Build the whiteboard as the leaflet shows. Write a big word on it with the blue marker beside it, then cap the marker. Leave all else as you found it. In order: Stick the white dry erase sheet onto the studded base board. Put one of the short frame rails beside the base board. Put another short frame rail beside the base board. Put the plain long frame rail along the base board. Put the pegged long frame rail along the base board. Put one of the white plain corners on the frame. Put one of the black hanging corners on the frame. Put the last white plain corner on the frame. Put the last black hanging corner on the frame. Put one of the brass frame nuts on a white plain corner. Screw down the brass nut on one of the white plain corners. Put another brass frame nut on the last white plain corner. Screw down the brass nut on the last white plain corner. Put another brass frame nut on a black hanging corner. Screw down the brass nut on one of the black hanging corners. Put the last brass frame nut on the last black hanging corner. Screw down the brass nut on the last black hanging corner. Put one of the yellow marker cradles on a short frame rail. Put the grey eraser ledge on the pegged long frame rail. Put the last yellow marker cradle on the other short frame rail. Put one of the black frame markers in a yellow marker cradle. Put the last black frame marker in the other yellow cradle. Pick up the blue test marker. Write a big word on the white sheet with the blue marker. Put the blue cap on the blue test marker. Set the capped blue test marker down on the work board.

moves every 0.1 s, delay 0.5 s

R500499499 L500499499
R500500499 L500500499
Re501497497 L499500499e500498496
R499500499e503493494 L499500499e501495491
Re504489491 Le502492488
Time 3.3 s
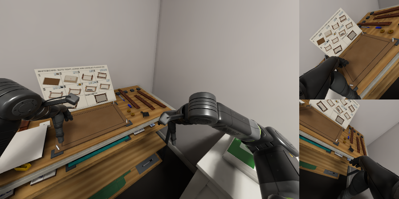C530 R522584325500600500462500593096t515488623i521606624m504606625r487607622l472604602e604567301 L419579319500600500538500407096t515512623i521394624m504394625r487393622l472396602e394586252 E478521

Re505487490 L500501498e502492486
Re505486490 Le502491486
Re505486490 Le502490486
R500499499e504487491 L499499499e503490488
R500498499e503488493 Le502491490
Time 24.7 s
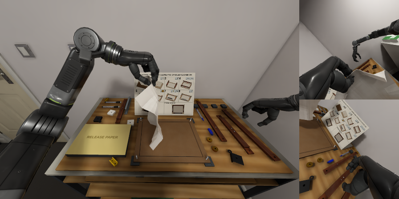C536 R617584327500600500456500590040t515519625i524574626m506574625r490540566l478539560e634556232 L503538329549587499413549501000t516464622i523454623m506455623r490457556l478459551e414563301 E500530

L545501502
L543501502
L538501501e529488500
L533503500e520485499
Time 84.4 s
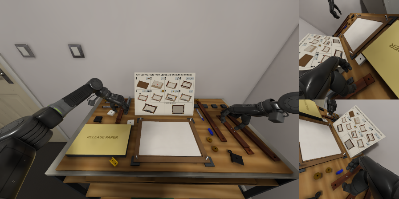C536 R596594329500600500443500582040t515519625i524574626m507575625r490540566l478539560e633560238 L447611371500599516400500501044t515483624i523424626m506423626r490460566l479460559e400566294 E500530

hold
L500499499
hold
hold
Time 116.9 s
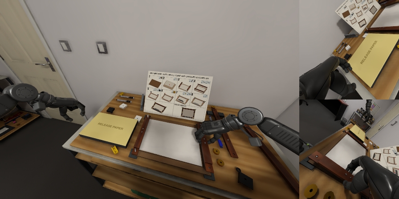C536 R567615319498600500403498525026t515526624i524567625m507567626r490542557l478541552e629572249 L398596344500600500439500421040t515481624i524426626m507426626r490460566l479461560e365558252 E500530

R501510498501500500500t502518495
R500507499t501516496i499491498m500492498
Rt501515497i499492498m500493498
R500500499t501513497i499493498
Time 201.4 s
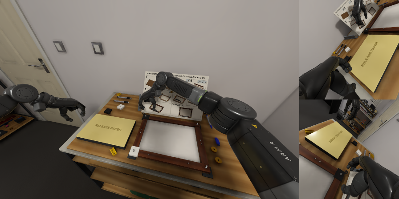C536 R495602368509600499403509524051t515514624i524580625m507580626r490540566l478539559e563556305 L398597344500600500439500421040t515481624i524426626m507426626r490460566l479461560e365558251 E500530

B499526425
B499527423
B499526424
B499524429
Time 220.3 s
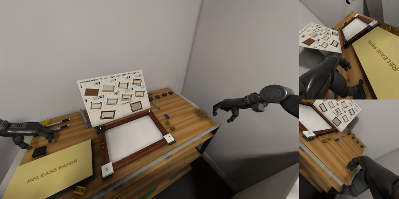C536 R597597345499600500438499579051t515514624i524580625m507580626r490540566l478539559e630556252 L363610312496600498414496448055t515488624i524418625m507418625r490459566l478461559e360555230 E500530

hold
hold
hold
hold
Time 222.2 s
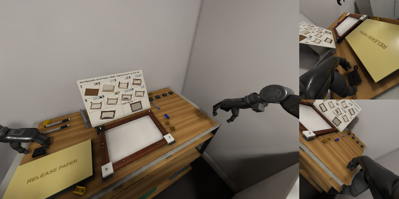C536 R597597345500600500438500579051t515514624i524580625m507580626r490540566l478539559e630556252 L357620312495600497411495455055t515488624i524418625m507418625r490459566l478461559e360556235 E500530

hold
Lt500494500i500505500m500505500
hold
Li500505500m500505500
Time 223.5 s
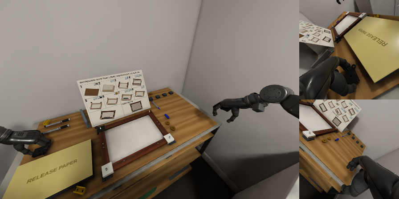C536 R597597345500600500438499579051t515514624i524580625m507580626r490540566l478539559e630556252 L357624312495600498411495455041t515482625i524426625m507426626r490459566l478461559e360557235 E500530

hold
L500495499
L500490499
L500483500
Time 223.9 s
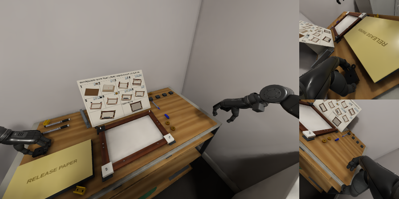C536 R597597345500600500438499579051t515514624i524580625m507580626r490540566l478539559e630556252 L357624312495600498411495455040t515481624i523426625m506426625r491459563l479461557e360557235 E500530

L502477500
L509473503500498500500
L517474508500495500500
L529479515500490500500
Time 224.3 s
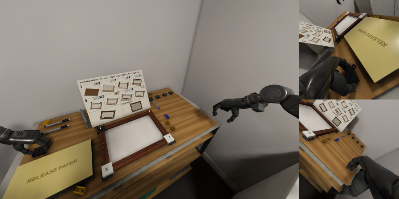C536 R597597345500600500438500579051t515514624i524580625m507580626r490540566l478539559e630556252 L357623312495600498411495455040t515481624i524426625m506426625r490459562l479460556e360557235 E500530

L539485519500487500500
L547491523500485500500
L551496524501484499500
L552499525501483499500
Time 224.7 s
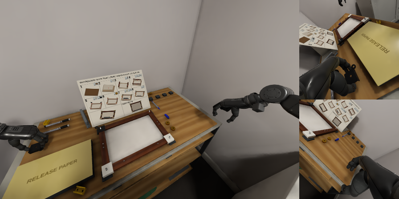C536 R597597345500600500438500579051t515514624i524580625m507580626r490540566l478539559e630556252 L361612314495600498412495452040t515481624i524426625m506426625r490459562l479460556e360556233 E500530

L551499524500483499500
L550499524500484500500
L551499525501483500500e506497528
L551499525501483500500e508495531
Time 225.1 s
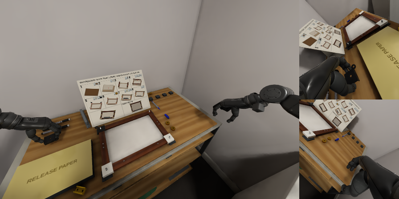C536 R597597345500600500438500579051t515514624i524580625m507580626r490540566l478539559e630556252 L379609323496600497424495435040t515481624i524426625m506426625r490459562l479460556e360555235 E500530

L551498525501483499500
L552499524500483499500
L551498524500483500500t499496500m501502500r500500499
L550499524501483500500
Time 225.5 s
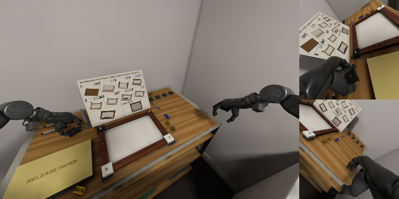C536 R597597345500600500438500579051t515514624i524580625m507580626r490540566l478539559e630556252 L397609332497600496439495421040t515481624i524426625m506426625r490459562l479460556e361556241 E500530

L551499525501483500500e527496546
L551499524500483500500e532495547
L550498524501483500500e536496545
L549498523501483500500e542498544
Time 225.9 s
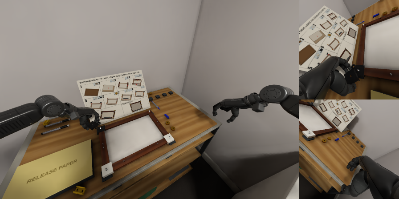C536 R597597345500600500438500579051t515514624i524580625m507580626r490540566l478539559e630556252 L421609344498600495462494408040t515481625i524426625m506426625r490459562l479460556e368554259 E500530

L550498524501483499500e546498542
L550499524501483499500
L550499524500483500500
L550498524500484500500
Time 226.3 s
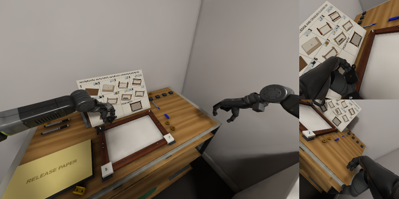C536 R597597345499600500438500579051t515514624i524580625m507580626r490540566l478539559e630556252 L442608354499600495485495401040t514481625i524426625m507426626r490459562l479460556e380552278 E500530

L550499524501484500500
L548501523501484500500e567500522
L548503523501484500500t501496499
L543506521501485500500
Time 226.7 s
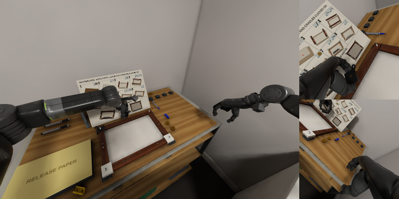C536 R597597345499600500438500579051t515514624i524580625m507580626r490540566l478539559e630556252 L461608363501600495507495400040t514481625i524426625m507426626r490459562l479460556e395552291 E500530

L536512517501488500500
L523512512501492500500
L512511506501495500500
L503507502
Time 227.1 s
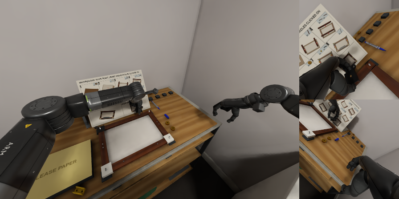C536 R596598345499600500439499579051t515514624i524580625m507580626r490540566l478539559e630556252 L484609375502600496533495406040t514481625i524426625m507426626r490459562l479460556e428553304 E500530

L500504500e506509500
Le503508500
hold
hold
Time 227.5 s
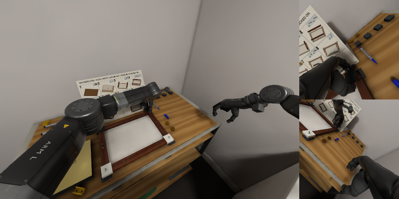C536 R596598345499600500438499579051t515514624i524580625m507580626r490540566l478539559e629556252 L495614381502600496545496411040t515481624i524426625m507426626r490459562l479460556e447557305 E500530

hold
hold
hold
L498499498
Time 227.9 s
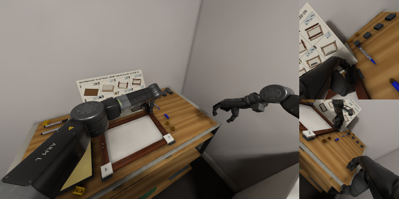C536 R596597345499600500438499579051t515514624i524580625m507580626r490540566l478539559e629556252 L496615381502600497546496411040t515481624i524426625m507426626r490459562l479460556e448560305 E500530

L497499498
hold
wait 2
L500500499500499501500
L501501499
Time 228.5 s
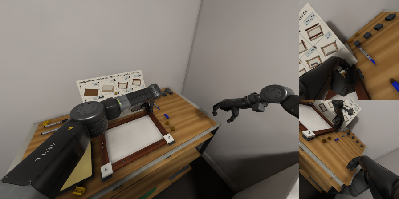C536 R596598345499600500439499579051t515514624i524580625m507580626r490540566l478539559e629556252 L495615381502600497545496411040t515481624i524426625m507426626r490459562l479460556e447560305 E500530

L501502498500499501500
L500503498
L499503499
L499502499
L499500499t502497500m499503500
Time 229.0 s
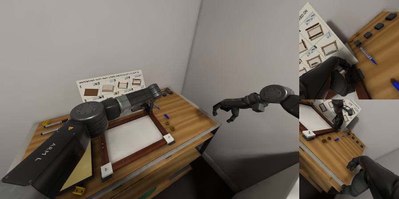C536 R596598345499600500438499579051t515514624i524580625m507580626r490540566l478539559e629556252 L496616381501600497546496411040t515481624i524426625m507426626r490459562l479460556e449560305 E500530

hold
hold
L499499499501500500500
Lt499496500m500501499
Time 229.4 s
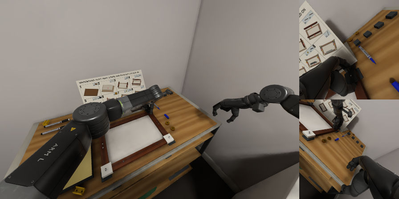C536 R596598345499600500439499579051t515514624i524580625m507580626r490540566l478539559e629556252 L496617381500600496547497412040t515481624i524426625m507426626r490459562l479460556e449561305 E500530

L499501500501501500500
L499502500501501500500
L499502500
L499501499
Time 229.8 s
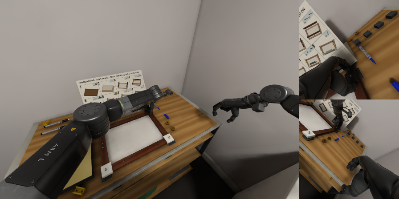C536 R596598345499600500438499579051t515514624i524580625m507580626r490540566l478539559e629556252 L496618381500600497547497412040t516482625i524426625m506427626r490459562l479460556e449561305 E500530

hold
hold
R491500501500498499500t500503500i500497500m500496499 Lt500497500
R482503502500495499500t500505500i500495500m500495499 L499499499t500499500i500501500m500501500
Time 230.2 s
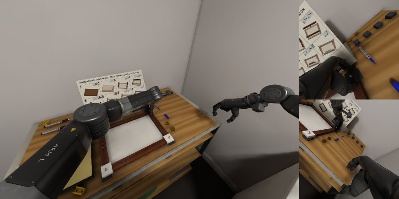C536 R596598345499600500438499579051t515514624i524580625m507580626r490540566l478539559e629556252 L496619381500600498546498411040t515482625i524426625m506426625r490459562l479460556e449561305 E500530

R468506505500491500500t500505500m500495500 L499495499t500501500i500499500m500499500
R457508507500488500500i499499500m500499500 L498489498t500502500i500498500m500498500
R450509509500486500500t500503500i499499500m500499500r500500498l501500498 L492481494501502500500t500502500i500498500m500498500
R446511509500485500500t501500500r500500501l501500500 L485476489501505500500t500503500i500497500m500497500
R445511509500484500500t500502500i500498500m500498500r500500499l500500499e480505533 L474478482500509500500t500504500i500496500m500496500r500500502l500500501
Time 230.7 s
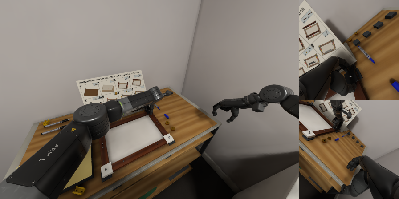C536 R594598345500600500437500578048t515515624i524579625m507578625r490540566l478539559e629556254 L496619381500600498546498411040t515481625i524426626m506426625r490459562l479460556e449562305 E500530

R445511509501484500500t500499500m500499500r500500501l500500501e478504533 L465484476500513500500l500500502
R446509509501484500500t499500500 L458491470500515500500l500501503e433492490
R446509509500484500500m500501500 L456496467499516500500r500500502e433495484
R445506509500484500500 L455496467499517500500r500500502e435497478
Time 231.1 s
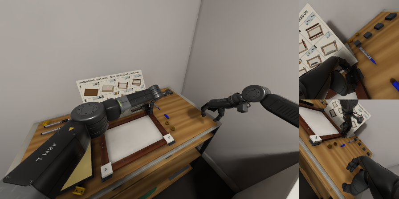C536 R576602348500600500424500565041t515519624i523576625m506575625r490540565l479539558e623559265 L494614380500600499544499410044t515483625i524424626m506424626r490459562l479460556e442558305 E500530

R446505509500485500500 L455495467499517499500t500500499l501500501e439498473
R451508508501486500500t501500500 L455493467500517499500r500500501e442497468
R458512506501488500500 L455493467500517500500
R471514504500492500500 L455492468499517500500
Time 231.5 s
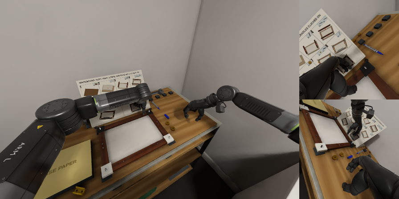C536 R557606352500600500413500549039t515519624i523574625m506574625r490540565l479539559e616560275 L482609371500600499530500405051t515487625i524421626m506421626r490459564l478460558e423556303 E500530

R484512502500496500500 L456491468499517500500
R494508500 L456491468500516500500
R499505499 L456491467500516500500
L456491468500516500500
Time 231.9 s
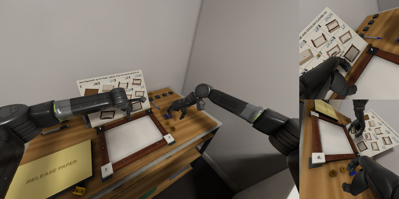C536 R533611357500600500403500526040t515519624i523574625m506575625r490540566l479539559e600563290 L462606356500600500503500400051t515487624i524420626m506420626r490460566l479461560e391554288 E500530

L456491468500517500500
L457492468499517500500
L457491469499516500500
L458492470500516500500
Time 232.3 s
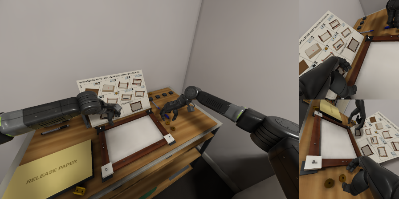C536 R527615358500600500402501520040t515519624i523574625m506575625r490540566l479539559e596566293 L443603343499600500479500402051t515487624i524420626m506420626r490460566l479461560e373554268 E500530

L462492472500515500500
L472494479500511500500
L482496486499507500500
L491498493499504500500
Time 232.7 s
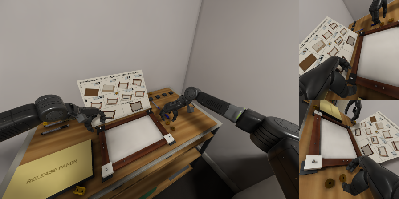C536 R527616358500600500402500520040t515519624i523574625m506575625r490540566l479539559e596566293 L427601332499600500459500409051t515487624i524420626m506420626r490460566l479461560e365554251 E500530

L497498497
hold
hold
hold
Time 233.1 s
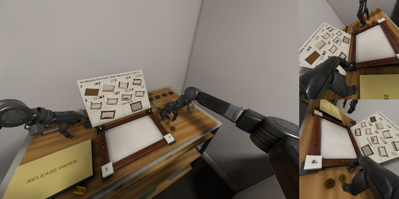C536 R527616358500600500402500520040t515519624i523574625m506575625r490540566l479539559e596566293 L411598320500600501441501419051t515487624i524420626m506420626r490460566l479461560e360554232 E500530

hold
L503499499
R502498499
hold
